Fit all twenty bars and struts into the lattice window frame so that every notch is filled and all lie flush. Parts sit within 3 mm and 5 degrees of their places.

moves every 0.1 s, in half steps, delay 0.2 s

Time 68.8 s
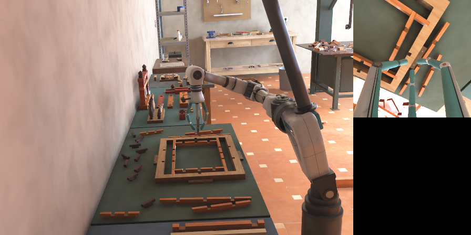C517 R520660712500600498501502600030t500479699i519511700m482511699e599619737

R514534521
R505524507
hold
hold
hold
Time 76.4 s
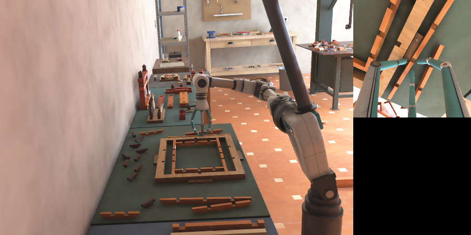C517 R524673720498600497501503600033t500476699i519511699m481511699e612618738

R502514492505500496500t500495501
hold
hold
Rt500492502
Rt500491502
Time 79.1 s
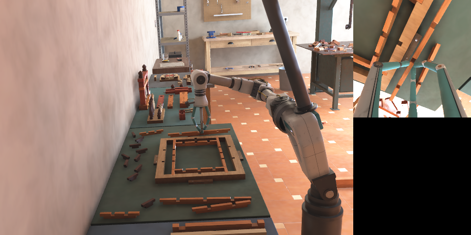C517 R525667719501600502502498600005t500486696i504506697m497506696e608619738

hold
R501490498
R501484498497500501500
hold
R501490498
hold
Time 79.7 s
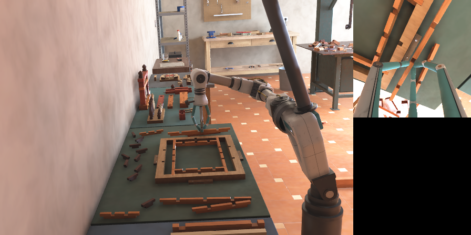C517 R525665719500600501502499600005t500486696i504506697m497506696e608619738

hold
hold
R503504499496502503500
R503512499493504505500
R504520500
R503524499
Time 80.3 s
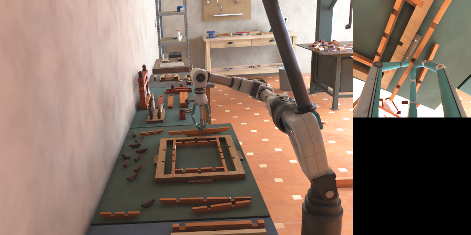C517 R524665719500600500502500600005t500486696i504506697m497506696e608618738

R501526498499502502500
R501526498
R503524499
R503522499
hold
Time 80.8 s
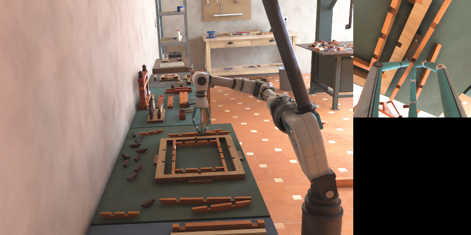C517 R524670719498600497504503600005t500486696i504506697m497506696e611618738

hold
R502498496
hold
hold
R501498498t500511496i486490493m513490493
Rt500499500i500500501m500500501
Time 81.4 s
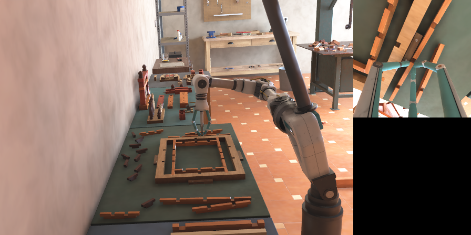C517 R525674719498600497505503600005t500487696i504506697m497506696e612618738

Ri501500500m499500500
Rt500499500i501501500m499501500
Rt500498500i501500499m499500499
Rt500497500i502501499m498501499
Rt500496500i503501499m497501499
Rt500496501i503501500m497501500
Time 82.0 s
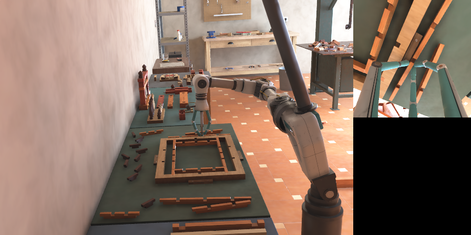C517 R524674720498600497505503600011t500484696i507508697m494508697e612618738

hold
hold
Rt500497500
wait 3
R503496499500496500500t500500501
R502496501500494500500
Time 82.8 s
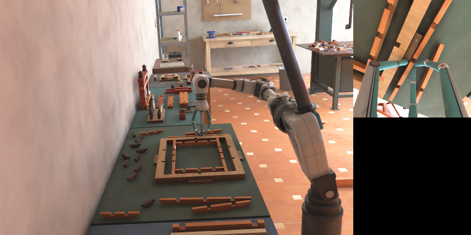C517 R524674719498600497505503600018t500479696i509508697m492509697e612618738

R502498501503494499500t500501501
R501502498504498497500
R500506496t500502500
R500508496505500496500
R502508496t500501500
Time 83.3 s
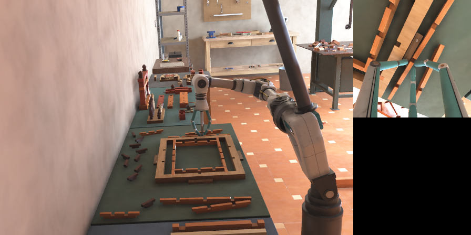C517 R524673719499600498502502600017t500480697i509508697m492509697e611618738

R501508498
hold
hold
R502512501503502499500t500495504i504499503m495499503
R503516504504502500500t500500504i502498503m497498503
R503518504t500504504i500498502m499498502
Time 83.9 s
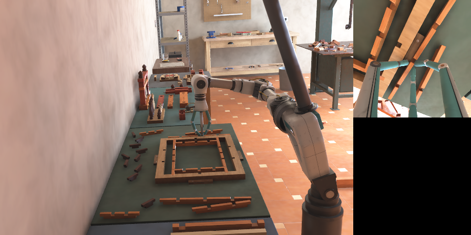C517 R524674719500600499502501600016t500482696i510509697m492509697e610618738

Rt500506502i496497500m503497500
R502522505504502497500t500508502i499499500m500499500
Rt500499500i494496498m505496498
Rt500508497i483490492m516489493
Rt500518492i471483485m528482486
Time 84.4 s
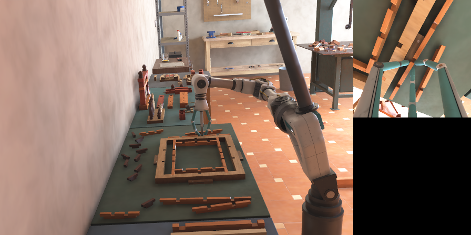C517 R524673718499600499502501600016t500484699i512508700m488508700e610618738

Rt500526490i468480481m531480482
Ri472481483
hold
R503514504t500522493m527481484
R503500504
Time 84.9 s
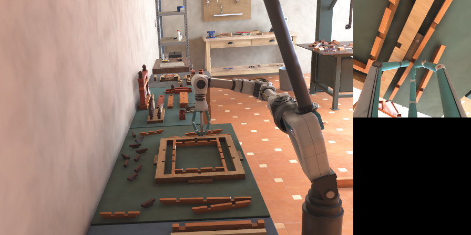C517 R524674719500600499503501600005t500486695i503505697m496505697e610619738

R503480504
R504460502
R504444497
R503452495t500523492
R503472495
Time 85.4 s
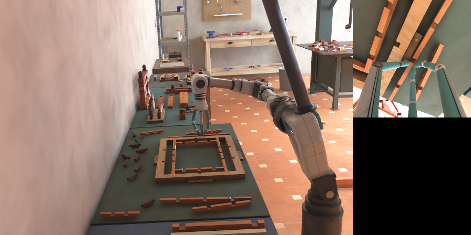C517 R524671720500600500503500600005t500486696i503505697m496505697e609619738

R502488496
hold
hold
hold
R502492496
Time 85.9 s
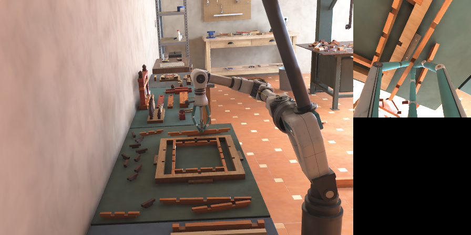C517 R525666720500600501503499600005t500486696i503505697m496505697e608618738

R500488496499498502500
hold
R502492496
hold
hold
R503508499496502503500
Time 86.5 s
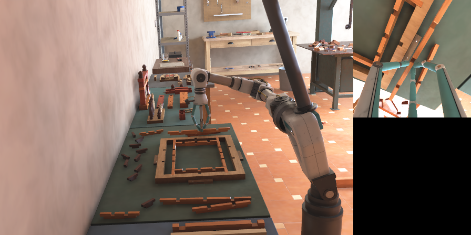C517 R524665719500600500502500600005t500486696i503505697m496505697e608618738

R503520499494504504500
R504530502494504504500
R503532499
R501532498499502502500
R501528498
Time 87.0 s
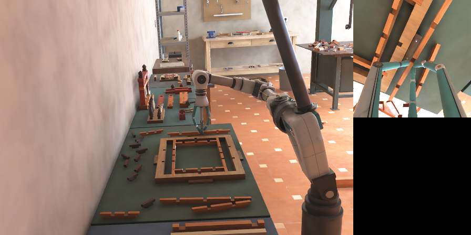C517 R525668719498600498504502600005t500486696i503505697m496505697e610618738

R503520499
hold
hold
hold
Rt500517494i479486488m521486488
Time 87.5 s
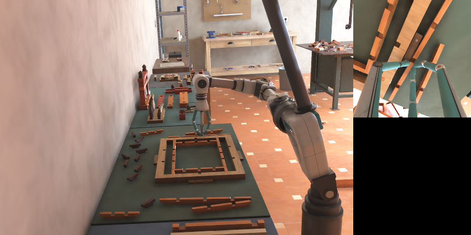C517 R525673719498600498505503600005t500486696i503505697m496505697e612618738

Rt500506498i493495497m507495497
Rt500499500i501500500m499500500
Rt500499500i501500500m499500500
Rt500498500i501500500m499500500
Rt500498500i502500500m498500500
Rt500494501i506503500m494503500
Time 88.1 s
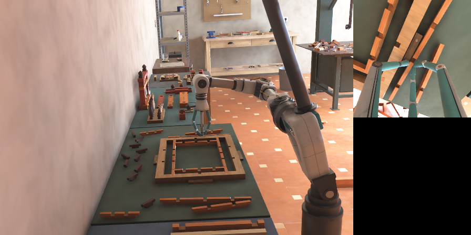C517 R525673719498600497505503600010t500484696i505507698m494507698e612618738

Rt500490502i514506501m488505501
Rt500488503i512505501m489504501
Rt500488503i508502501m492502501
Rt500489503
Rt500488503i501500501
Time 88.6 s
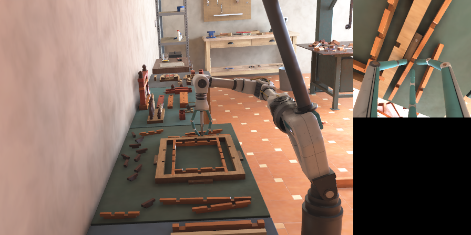C517 R525673720497600497505503600032t500476698i519512699m482511699e612618738

R501500494t500488503m499500501
Rt500488503
Rt500487503
hold
Rt500486503
R501502494500498500500
R500500496500496500500t500486502
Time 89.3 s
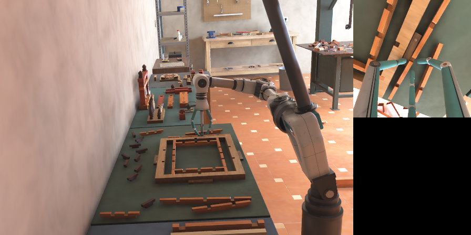C517 R525673720497600497505503600035t500474699i520512700m480511700e612618738

R500502496503496499500t500486502
R501506494504496497500t500486502
R501508489505498496500
R500512487505498496500
R502514487
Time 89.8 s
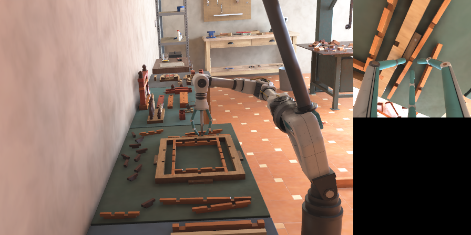C517 R524673720498600498503502600036t500472700i520512700m480511700e612618738

hold
Rt500484502
hold
R502512492505500498500t500483503
hold
Rt500482503
R501514489t500492503i498498500m503499500
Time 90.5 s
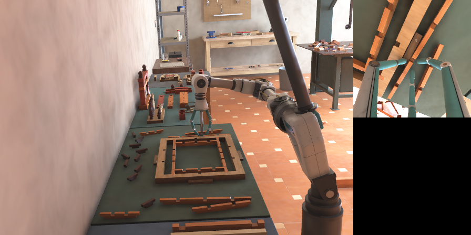C517 R524673720499600498503502600035t500474698i520512700m480511700e611618738

R502520487505500498500t500504502i493496500m508496500
R501526485508500497500t500509501i490494500m511494500
R503526490t500509501i490495500m505497500
R502526496t500508502i495497500m499499500
Rt500498501i495495498m506493497
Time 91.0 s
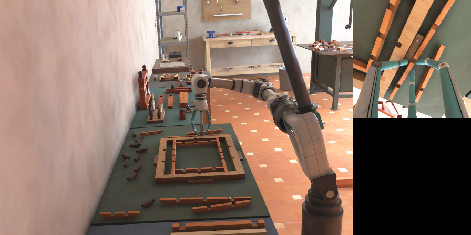C517 R524673718499600499503501600020t500483698i513509700m487510701e610618738

R504528502505500496500t500506498i484488493m517486493
R503528504t500515493i472481485m529479485
Rt500523491i465477480m535475480
Rm527478483
Rt500519494i472478483
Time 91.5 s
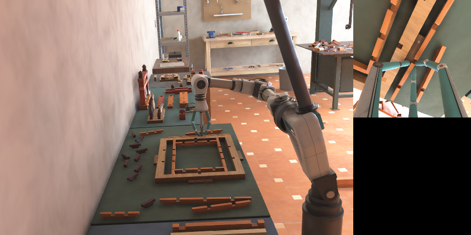C517 R524674718500600500503500600009t500488695i506509698m496509698e609619738

hold
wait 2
R504516500
R504502500
R503484499
R503464499
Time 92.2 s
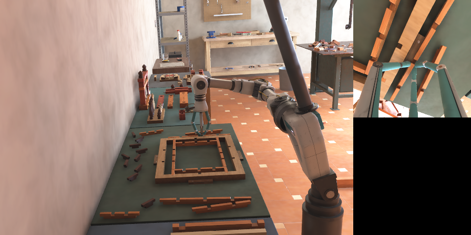C517 R524674718500600501503499600007t500489694i505508697m497509697e609619738

R504448497t500521493
R505450496
Ri473481484
R502488496
hold
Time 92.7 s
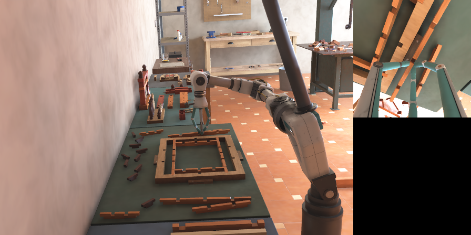C517 R525667718501600502503498600005t500487696i505506697m497506697e607619738

hold
hold
R502492501499500502500
R502486505496500503500
R502484505
hold
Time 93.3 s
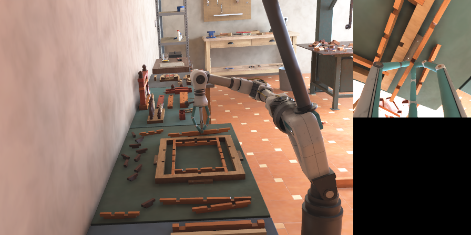C517 R524666718501600501503498600005t500487696i505506697m497506697e607619738

hold
hold
R501504498498504504500
R501512498495506504500
R503520499495506504500
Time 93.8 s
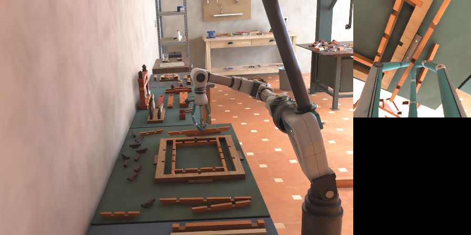C517 R524665719500600500503500600005t500487696i505506697m497506697e608618738

R503524499496504503500
R502526496
R502526496
R501524498
R503522499
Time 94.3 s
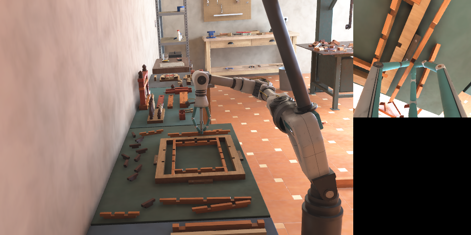C517 R524670719498600498506503600005t500487696i505506697m497506697e611618738

hold
hold
hold
hold
R501498498t500511496i486490493m514490493
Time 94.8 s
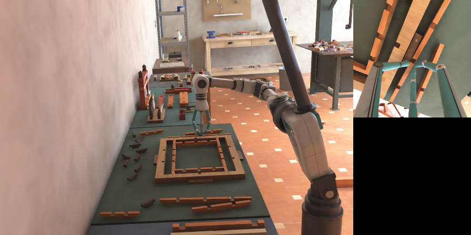C517 R524673719498600498506503600005t500487696i505506697m497506697e612618738

Rt500499500i500500501m500500501
Ri501500500m499500500
Rt500499500i501500500m499500500
Rt500498500i501500499m499500499
Rt500497500i502501499m498501499
Rt500492502i510504500m489504501
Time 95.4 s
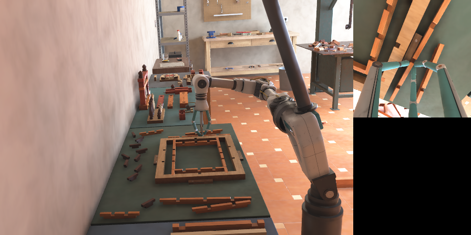C517 R524674719498600497506503600010t500484696i507507698m495508698e612618738

Rt500488503i512504501m485504502
Rt500486504m488503502
Rt500487503
Rt500488503i502500501
Rt500487503
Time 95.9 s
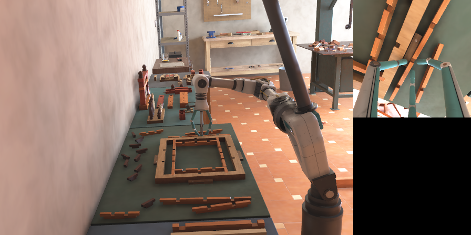C517 R524673719497600497506503600032t500477698i519511699m481512699e612618738

Rt500487503
Rt500487503
Rt500487503
Rt500486503
Rt500486503
R501502494500496500500t500486503
R502500496500492500500t500485502
R500504496503492499500t500485502
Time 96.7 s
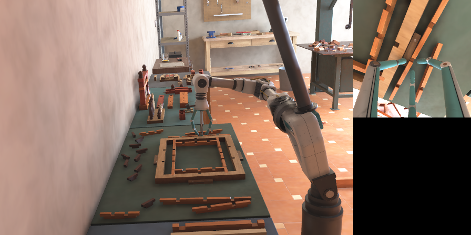C517 R524673720497600497507503600035t500474699i520511699m481512699e612618738

R502508492504496497500
R502510487506498496500
R502514487
R502514487505498496500
Rt500485503
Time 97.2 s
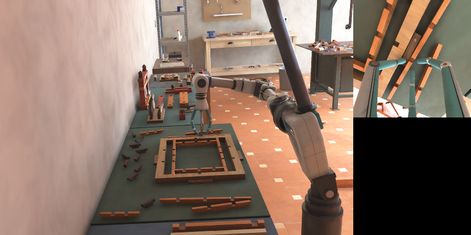C517 R524673720498600498504502600035t500473699i520511699m481512699e611618738

hold
Rt500483503
hold
Rt500482504
R504512488505498498500t500499502i495497500m504497500
R505512487508498497500t500508501i490495500m508494500
R505512485509498496500t500510501i490494500m509494500
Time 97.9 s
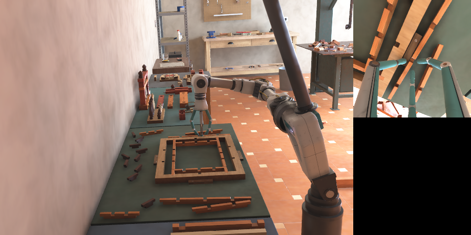C517 R524673720499600498503502600035t500474699i520511699m481512699e610618738

Rt500509501i496498500m508495500
Rt500498501i498498499m501498499
Rt500504498i489492495m509492495
Rt500513494i477485489m521485489
Rt500524491i466479482m532479483
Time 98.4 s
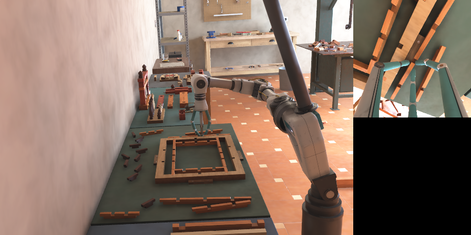C517 R524673718500600500503500600019t500484699i513509700m487510700e609619738

R505510498503500499500t500523491i471479484m527480485
Ri474479485m524480486
Ri473479484m526480485
hold
hold
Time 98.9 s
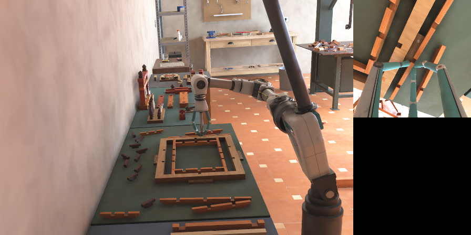C517 R524674718500600501503499600006t500488696i504507697m496507696e609618738

Rt500521493
R504504497
R504498497
R504492497
R504488497
R504486497t500522492
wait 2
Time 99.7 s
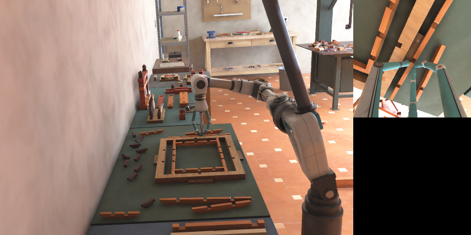C517 R525673719501600502503498600005t500487696i504506697m497506696e609619738

hold
hold
R500488500497500501500
R501482503
R501482503496500503500
R502488501i473481484
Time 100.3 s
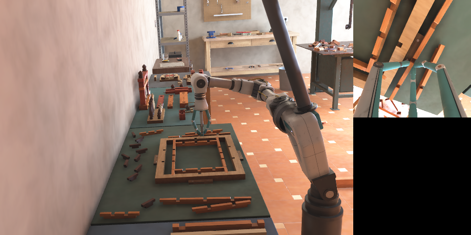C517 R525671719501600501503499600005t500487697i504506697m496506696e609618738

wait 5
R503498499
hold
hold
R503498513497498501500
R502500526496496503500
